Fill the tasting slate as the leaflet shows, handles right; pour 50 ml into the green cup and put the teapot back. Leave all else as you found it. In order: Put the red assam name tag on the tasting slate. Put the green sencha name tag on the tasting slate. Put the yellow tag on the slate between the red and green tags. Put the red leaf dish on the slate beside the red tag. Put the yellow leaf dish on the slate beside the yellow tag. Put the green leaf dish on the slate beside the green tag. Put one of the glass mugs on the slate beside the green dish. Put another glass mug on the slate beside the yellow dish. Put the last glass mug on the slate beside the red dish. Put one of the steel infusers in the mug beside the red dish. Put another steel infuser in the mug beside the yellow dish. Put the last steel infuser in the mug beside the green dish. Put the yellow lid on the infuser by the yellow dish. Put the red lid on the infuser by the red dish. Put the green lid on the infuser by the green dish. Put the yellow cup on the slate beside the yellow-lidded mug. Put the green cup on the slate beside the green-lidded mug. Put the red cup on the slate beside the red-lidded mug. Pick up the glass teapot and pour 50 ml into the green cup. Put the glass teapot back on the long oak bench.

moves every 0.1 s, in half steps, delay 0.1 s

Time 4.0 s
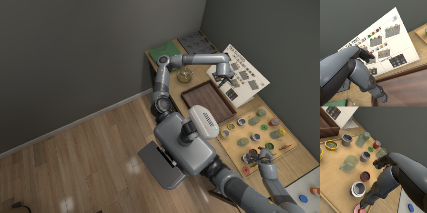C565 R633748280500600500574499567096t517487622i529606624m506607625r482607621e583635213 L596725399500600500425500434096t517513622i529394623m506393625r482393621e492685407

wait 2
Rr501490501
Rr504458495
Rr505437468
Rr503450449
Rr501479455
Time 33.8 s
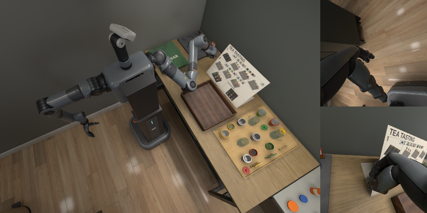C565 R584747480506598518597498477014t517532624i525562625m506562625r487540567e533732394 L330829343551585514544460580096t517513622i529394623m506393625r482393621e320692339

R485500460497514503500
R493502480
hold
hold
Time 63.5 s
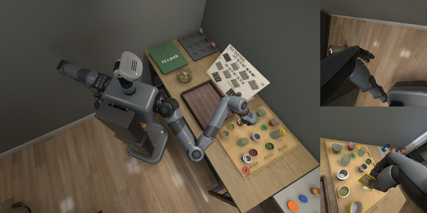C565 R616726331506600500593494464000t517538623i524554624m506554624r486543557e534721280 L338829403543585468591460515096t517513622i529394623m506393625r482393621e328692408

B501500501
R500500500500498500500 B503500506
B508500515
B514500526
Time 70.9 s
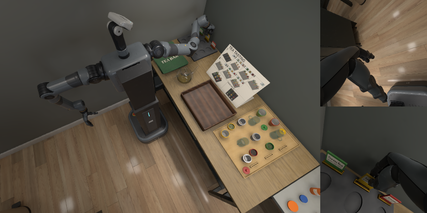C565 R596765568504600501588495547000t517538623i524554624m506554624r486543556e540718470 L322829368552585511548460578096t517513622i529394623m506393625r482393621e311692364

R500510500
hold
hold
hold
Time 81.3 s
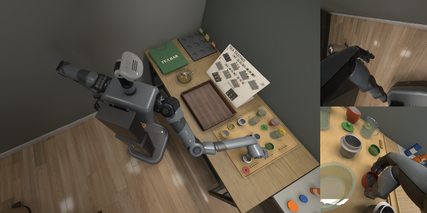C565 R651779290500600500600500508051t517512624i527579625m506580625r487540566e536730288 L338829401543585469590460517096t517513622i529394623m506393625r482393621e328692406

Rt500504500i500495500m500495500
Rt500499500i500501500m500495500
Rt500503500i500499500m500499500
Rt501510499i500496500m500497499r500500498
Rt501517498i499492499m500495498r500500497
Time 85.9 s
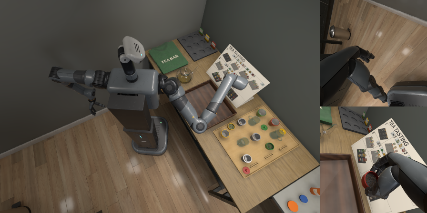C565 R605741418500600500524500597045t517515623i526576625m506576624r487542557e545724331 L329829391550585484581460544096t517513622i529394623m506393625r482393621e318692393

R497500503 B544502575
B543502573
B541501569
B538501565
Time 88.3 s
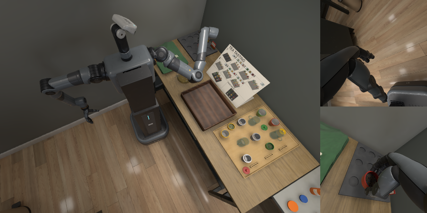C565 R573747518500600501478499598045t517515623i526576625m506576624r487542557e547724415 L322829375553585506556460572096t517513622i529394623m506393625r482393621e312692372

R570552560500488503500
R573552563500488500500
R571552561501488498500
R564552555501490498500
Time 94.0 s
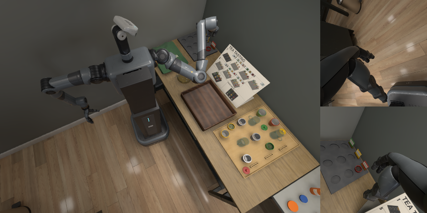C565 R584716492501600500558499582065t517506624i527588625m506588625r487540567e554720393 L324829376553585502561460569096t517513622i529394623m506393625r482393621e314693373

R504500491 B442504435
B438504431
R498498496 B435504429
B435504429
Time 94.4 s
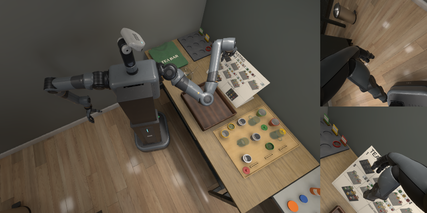C565 R608717437501600500573499569065t517506624i527588625m506588625r487540567e558720345 L329829375552585492573460555096t517513622i529394623m506393625r482393621e319692374

B437504430
R498498499500502500500 B443504436
B450503445
R498500508500500500500 L499502504 B459502456
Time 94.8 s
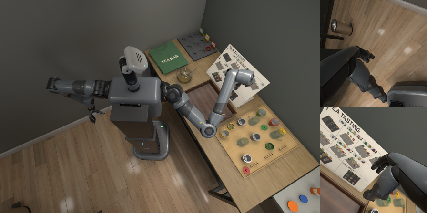C565 R620716376501600501586499552065t517506624i527588625m506588625r487540567e552720299 L334829372549585481583460539096t517513622i529394623m506393625r482393621e324692375

R498500510 B469502469
B482501481
R501500508 L500500502
R500502512
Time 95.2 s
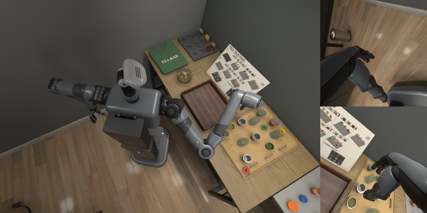C565 R620716350501600501590499544065t517506624i527588625m506588625r487540567e548720284 L336829371548585477586460532096t517513622i529394623m506393625r482393621e325693374

hold
hold
L499500496
hold
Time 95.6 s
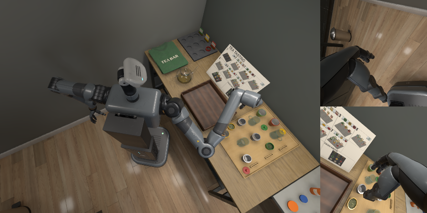C565 R620716353501600500589499545065t517506624i527588625m506588625r487540567e549720285 L336829371548585477586460532096t517513622i529394623m506393625r482393621e325692373

hold
hold
hold
hold
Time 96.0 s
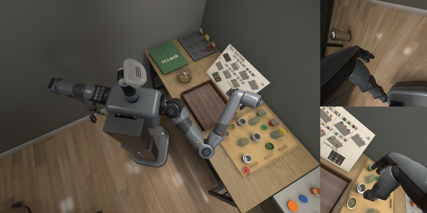C565 R620716352501600500589499545065t517506624i527588625m506588625r487540567e549720284 L336829371548585477586460532096t517513622i529394623m506393625r482393621e325693374

R499510496500506500500
R499520492500512500500
R500534490500518500500
R500544488500524500500
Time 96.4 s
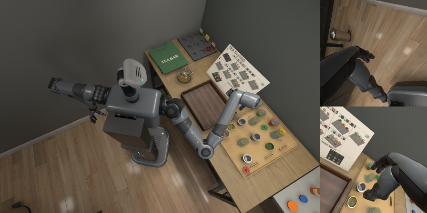C565 R620719351501600501592499539065t517506624i527588625m506588625r487540567e546721283 L336829371548585477586460532096t517513622i529394623m506393625r482393621e325693374

R499554484500530500500
R499558482500534500500
R499562480498534500500
R499562480498534500500
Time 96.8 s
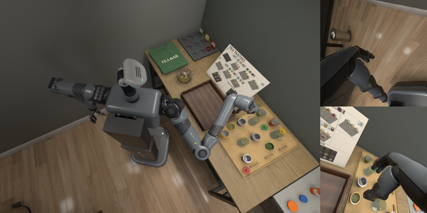C565 R620731347500600501599499517065t517506624i527588625m506588625r487540567e541726282 L336829371548585477586460532096t517513622i529394623m506393625r482393621e325693374

R499562482500536500500e478516497
R499562482500536500500
R499564480498534500500
R499562482498534500500
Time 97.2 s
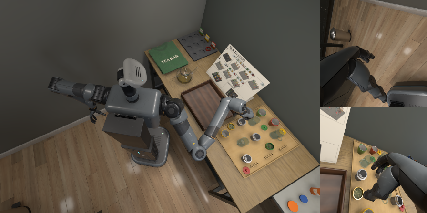C565 R620745343500600500600500491065t517506624i527588625m506588625r487540567e537730282 L336829371548585477586460532096t517513622i529394623m506393625r482393621e325693374

R499562482500534500500
R499562482500534500500
R499558484500530500500e491518509
R498552488498524500500e493512507
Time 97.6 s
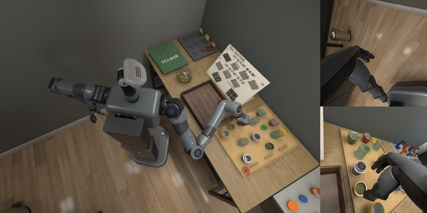C565 R620758339500600500594500466065t517506624i527588625m506588625r487540567e534735285 L336829371548585477586460532096t517513622i529394623m506393625r482393621e325693374

R499544492498514500500e491510505
R501534496500506500500e491508503
R500518500
R500506500
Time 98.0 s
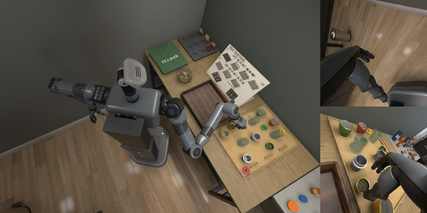C565 R620767338500600500590500457065t517506624i527588625m506588625r487540567e533736285 L336829371548585477586460532096t517513622i529394623m506393625r482393621e325693374

R500500500
hold
R500502500
R498514500
R496530499
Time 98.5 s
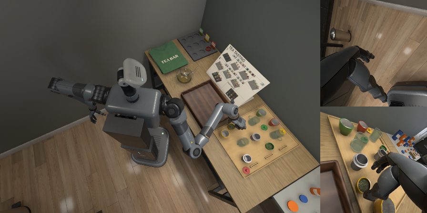C565 R620768338500600500591500458065t517506624i527588625m506588625r487540567e532737285 L336829371548585477586460532096t517513622i529394623m506393625r482393621e325693374

R496542499
R496546499
R498540500
R498532500
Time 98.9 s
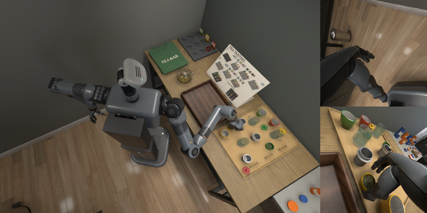C565 R619777338500600500591500458065t517506624i527588625m506588625r487540567e530739286 L336829371548585477586460532096t517513622i529394623m506393625r482393621e325693374

R500520500
R500506500
hold
hold
Rt501503500i500498500m500497500
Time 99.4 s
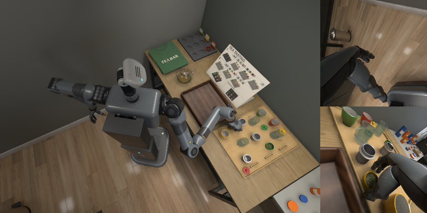C565 R619779338500600500591500458065t516506624i527588625m506588625r487540567e529739286 L336829371548585477586460532096t517513622i529394623m506393625r482393621e325693374

Rt501505500i500496500m500495500
Ri500496500m500495500
Rt500505500i500496500m500495500
Rt500505500i500495500m500495500
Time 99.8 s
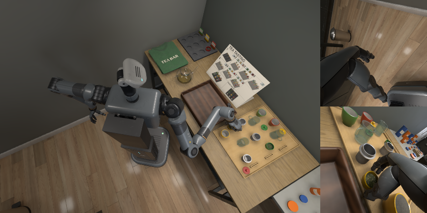C565 R619779338500600500591500458058t516507623i527583625m506582625r487540567e529739286 L335829371548585477586460532096t517513622i529394623m506393625r482393621e325693374

Rt500506500m500495500
Ri500495500m500495500
Rt501506500i500495500m500495500
Rt501506500i499495500m500495500
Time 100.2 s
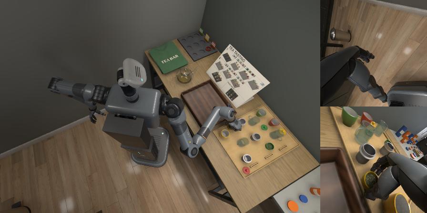C565 R619779338500600500591501458050t516510623i526577625m506576625r487540567e529739286 L335829371548585477586460532096t517513622i529394623m506393625r482393621e325693374

Ri499494500m500495500
Rt501506500i499494500m500499500
Rt501505500i500498499m500498499
Rt501512500i500496499m500496499r500500498
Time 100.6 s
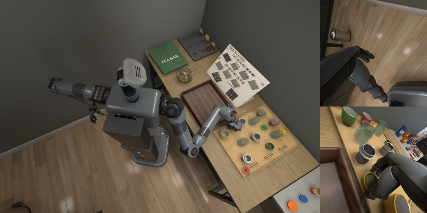C565 R619779338500600500591501458047t516510623i526574625m506573625r487540567e529739286 L336829371548585477586460532096t517513622i529394623m506393625r482393621e325693374

Rt501518499i500494499m500493498r500500497
Rt501519498i499493499m500493498r500500497
Rt501519498i499491499m500491498r500500497
Rr500500497
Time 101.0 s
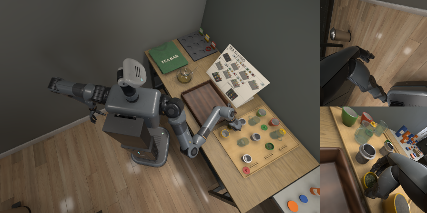C565 R619779338500600500591501458044t516512624i526574625m506573625r487540563e529739286 L335829371548585477586460532096t517513622i529394623m506393625r482393621e325693374

Ri499491498r500500497
Rr500500497
R502502500
R502488500r500501498e505492493
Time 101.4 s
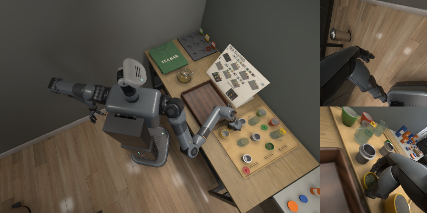C565 R619779338499600500591501458044t516512624i526573625m506572625r487540559e529739286 L335829371548585477586460532096t517513622i529394623m506393625r482393621e325693374

R502470500498498500500
R501448504500490500500
R500434510500480500500r500501498
R500424514500472500500
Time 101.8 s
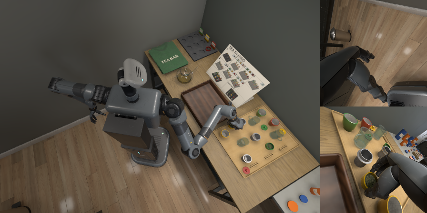C565 R619769339500600500593500464044t516512624i526573625m506572625r487541558e531736284 L336829371548585477586460532096t517513622i529394623m506393625r482393621e325692374

R501422516500468500500e515468480
R503420517500466500500e517466482
R503420517500466500500e518468487
R501420518500466502500e520472491
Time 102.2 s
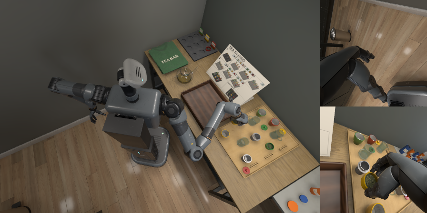C565 R620752342500600500599500488044t516512624i526573625m506572625r487542556e535729281 L336829371548585477586460532096t517513622i529394623m506393625r482393621e325692374

R501422518500466502500
R503420519502464500500e522496512
R503420519502464500500e527504520
R501422518500466502500
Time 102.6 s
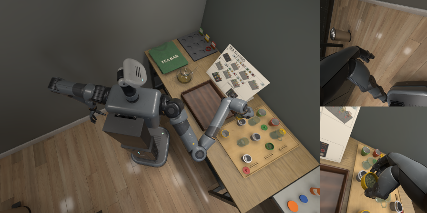C565 R620735346500600500599500515044t516512624i526573625m506572625r487542556e540727282 L336829371548585477586460532096t517513622i529394623m506393625r482393621e325693374

R501424516500468502500
R502430514500470500500
R502440512500474500500
R502456511502480500500
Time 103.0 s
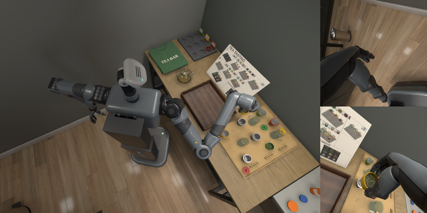C565 R620720349500600499593500537044t516512624i526573625m506572625r487542556e547723284 L336829371548585477586460532096t517513622i529394623m506393625r482393621e325693374

R501472506502488502500
R500486502
R500494502500498500500
hold
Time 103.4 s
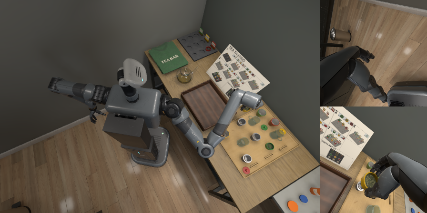C565 R620716350499600500591501542044t516512624i526573625m506572625r487542556e549721286 L336829371548585477586460532096t517513622i529394623m506393625r482393621e325693374

hold
B500500501
B505500506
B515500515
B526501524
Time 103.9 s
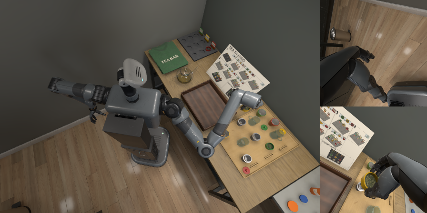C565 R620716354499600500590500544044t516512624i526573625m506572625r487542556e551721292 L335829370548585478585460534096t517513622i529394623m506393625r482393621e324693372

B536501529
B545501534
R500500506 L500500502 B553501542
R499500504 B559501551
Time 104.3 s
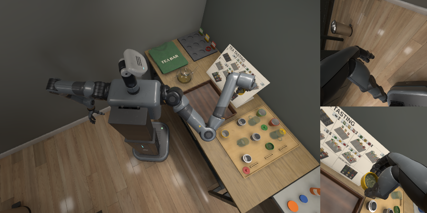C565 R617716392499600500584501555044t516512624i526573625m506572625r487542556e556721324 L332829373550585484581460544096t517513622i529394623m506393625r482393621e321692375

B564502558
B567502563
L498502499 B567502566
R497498501 B566502565
